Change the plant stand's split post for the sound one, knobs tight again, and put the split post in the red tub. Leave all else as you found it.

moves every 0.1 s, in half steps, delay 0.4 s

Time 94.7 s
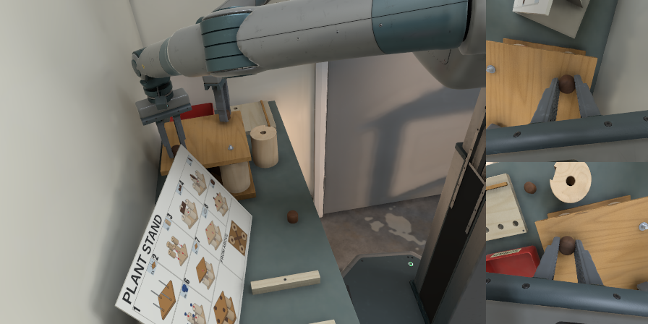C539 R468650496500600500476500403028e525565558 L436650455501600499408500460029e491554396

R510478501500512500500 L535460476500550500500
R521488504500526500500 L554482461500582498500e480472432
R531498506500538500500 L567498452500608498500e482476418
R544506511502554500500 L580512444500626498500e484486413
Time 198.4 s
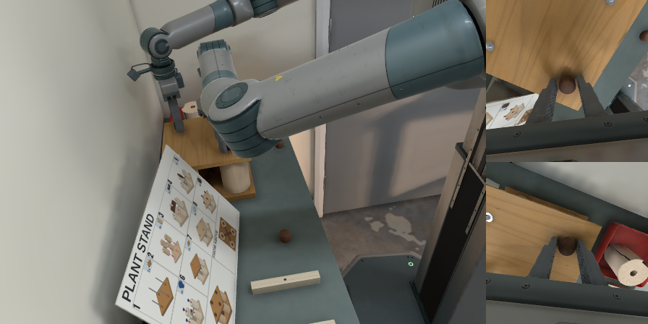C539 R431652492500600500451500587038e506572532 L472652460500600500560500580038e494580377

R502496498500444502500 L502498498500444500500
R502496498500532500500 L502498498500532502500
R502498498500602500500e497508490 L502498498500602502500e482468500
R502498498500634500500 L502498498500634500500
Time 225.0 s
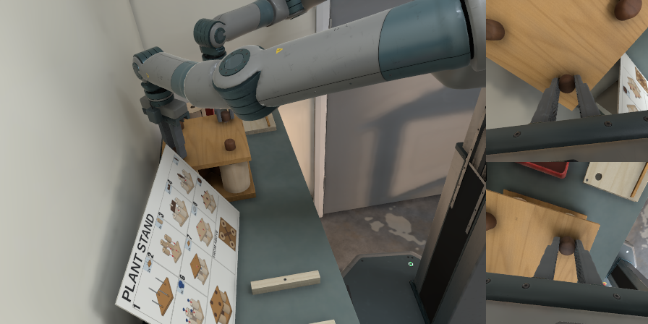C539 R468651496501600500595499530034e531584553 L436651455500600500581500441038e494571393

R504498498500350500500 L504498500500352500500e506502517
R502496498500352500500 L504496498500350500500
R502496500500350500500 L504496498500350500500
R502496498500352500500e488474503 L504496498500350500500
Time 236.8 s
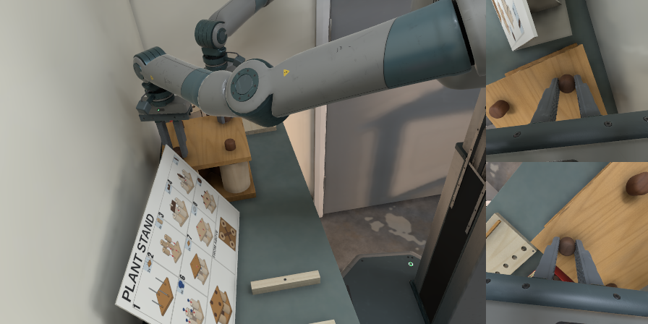C539 R468652496500600500417500444029e525567558 L436652456500600500406500533029e498578397

R502496498500650500500 L504498498500650500500
R502496498500650500500 L504498498500650500500
R502496498500650500500 L504498498500650500500
R502496498500650500500 L504498498500650500500
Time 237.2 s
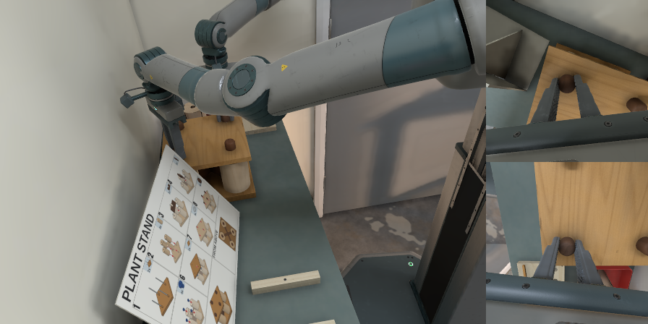C539 R468652496500600500403500523029e526571557 L436652456500600500461500592029e497576396

R502496498500650500500e503522492 L504498498500650500500
R504496498500648500500 L504498498500650500500
R504496498500648500500 L504498498500650498500
R504496498500650500500 L504498498500648498500e498480514
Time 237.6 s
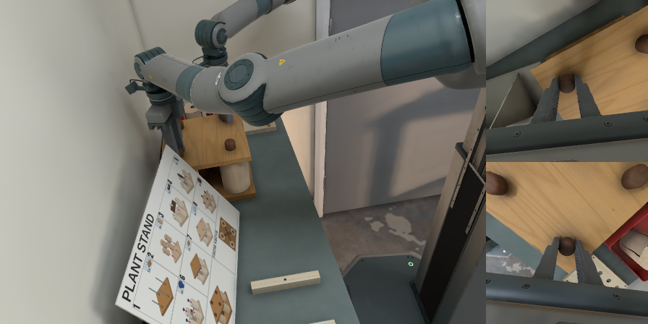C539 R468652496500600500452500588029e528575557 L436652455500600500541500591029e496575394

R504496498500650500500 L504498498500648498500
R504496498500650500500 L504498498500648500500
R504496498500642500500e505526487 L504498498500642500500
R504496498500604500500 L504498498500604500500
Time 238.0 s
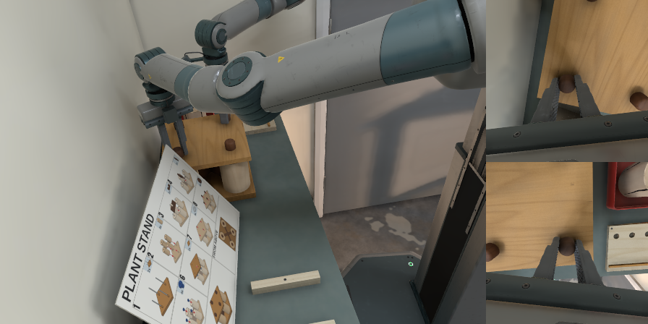C539 R468652496500600500532500595029e529579556 L436652455500600500595500531029e495573394

L504498498500560500500
hold
hold
hold
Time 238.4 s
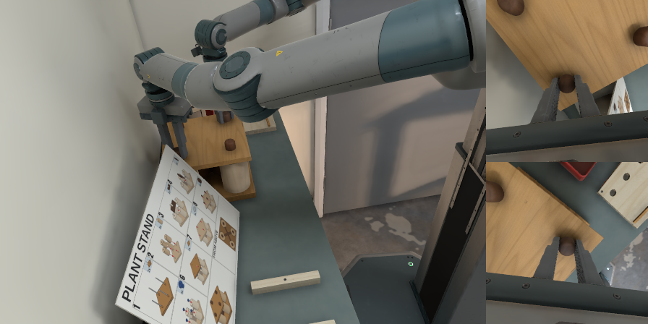C539 R468652496500600500591500542029e531583554 L436652455500600500588500453029e494571393

hold
R502496498500454500510 L504498498500452500510
R502496498500408500509 L504498498500406500509
R502496498500370500500 L506498497500368500500
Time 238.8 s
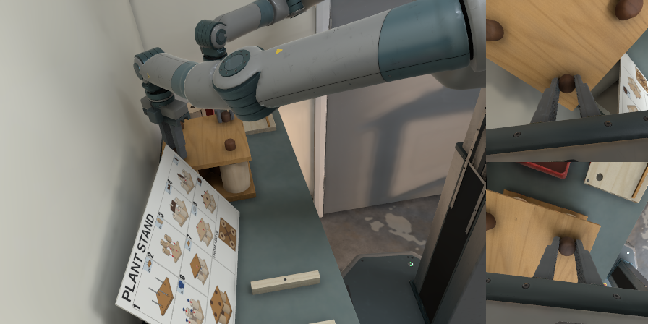C539 R468652496500600500596500527029e531584554 L436652455500600500579500438029e494571394

R502498498500356500500 L506498497500356500500e506502513
R504498498500352500500 L506498497502352500500
R502498498500350500500e484468504 L504496498500350500500
R502498498500350500500 L503496496500350500500
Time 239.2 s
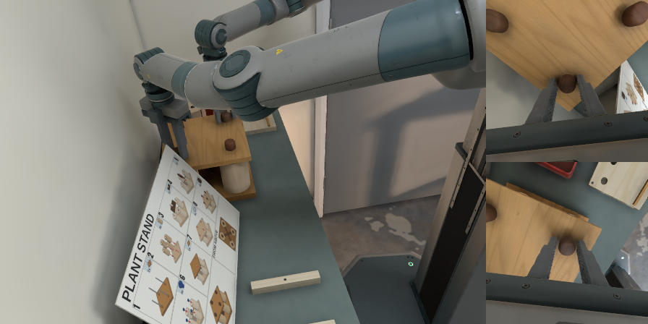C539 R468652496500600500585500552038e530582555 L436652455500600500593500463038e495572394

R502498498500350500500 L504496498500350500500
R504498500500352500500 L503498496500352500500
R502496498500352500500 L504498498500352500500
R502496498500352500500 L504498498500352500500
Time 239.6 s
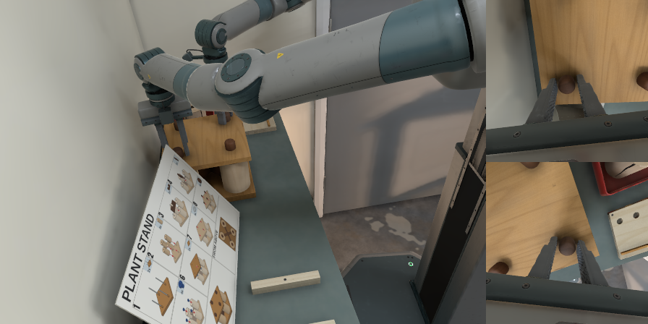C539 R468652496500600500520500598038e528577556 L436652455500600500591500542038e495573394

R502496498500350500500e486474500 L504496498500350500500e506502513
R504498498500350500500 L503496496500350502500
R502498498500350502500 L503496496500350502500
R502498498500350502500 L503498496500350500500
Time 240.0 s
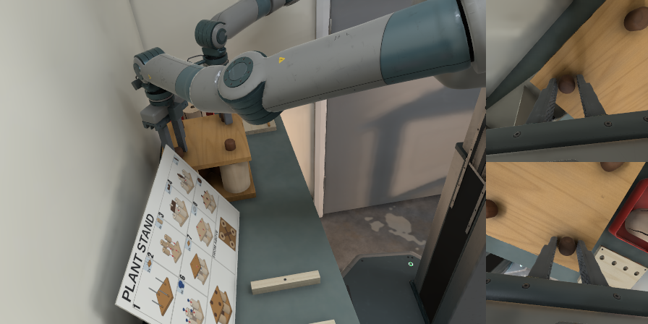C539 R468652496500600500441500581038e527573557 L436652456500600500530500595038e497575396

R502496498500350502500 L506498497500350500500
R504498498500352500500e488474499 L506498497500352500500
R502496498500352500500 L506496497500352500500
R502498498500352500500 L504496498500352502500e504498514
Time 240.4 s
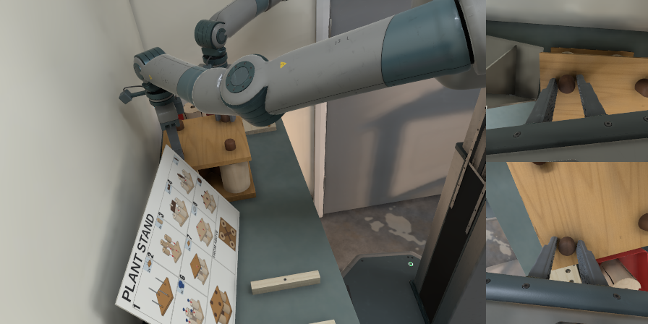C539 R468652496500600500401500511038e526570557 L436652455500600500450500586038e497577396

R502496498500366500462 L503498496500366502462
R504498498500442500500 L503498496500442502500
R502496498500532500500 L503498496500532500500
R502496498500604502500 L504498498500604500500
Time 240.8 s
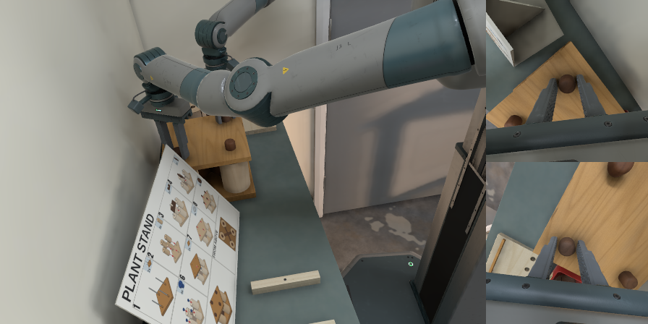C539 R468652496500600500425500434038e524565558 L436652456500600500402500521038e499578397

R502496498500638502500 L504498498500638500500
R502496498500646500500 L503498496500646500500
R502496498500648500500e503520496 L503498496500648500500
R502496498500650500500 L503498496500648500500
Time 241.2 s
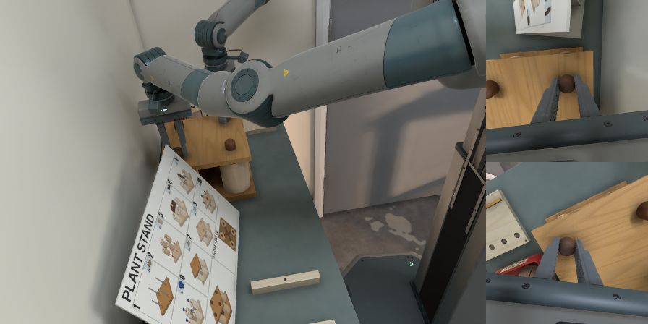C539 R468652496500600500445500417028e524566558 L436652456500600500400500495028e499578397

R502496498500650500500 L503498496500650500500e491478505
R502496498500650500500 L503498496500650500500
R502496498500650500500 L502498498500650500500
R502496498500650500500 L502498498500650500500
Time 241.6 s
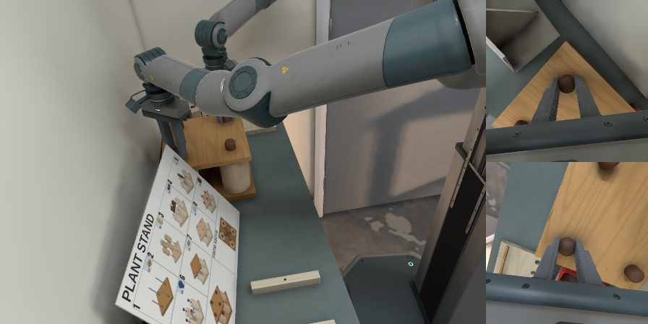C539 R468652496500600500402500482028e526569557 L436652456500600500427500568028e498577396

R502496498500650500500 L502498498500650500500
R502496498500648500500e503522492 L502498498500650500500
R504496498500648500500 L502498498500648500500
R504496498500648500500 L502498498500648500500
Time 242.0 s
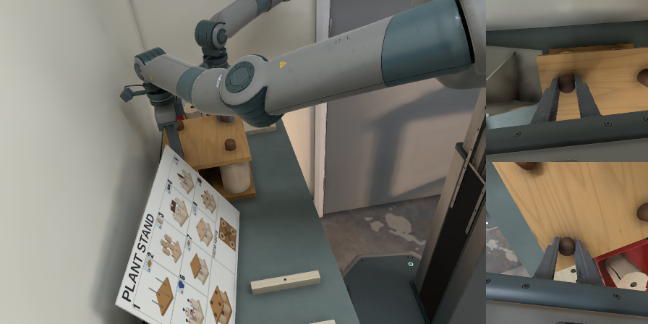C539 R468652496500600500420500561028e527573557 L436652455500600500501500600028e496575395

R504496498500650500500 L504498498500648500500
R504496498500650500500 L504498498500650500500e497482508
R504496498500650498500e505526489 L504498498500650500500
R504496498500650498500 L504498500500650500500
